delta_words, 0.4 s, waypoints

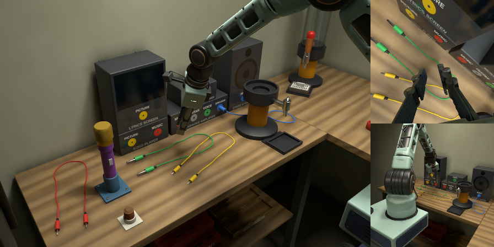R -16 569 892, -24 94 24, -1 -25 97, 29. Base. Camera 671, 0 53 85, 100 1 0

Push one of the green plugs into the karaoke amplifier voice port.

R left 65 down 8 near 70 tipnear 10 ccw 24 tipright 3
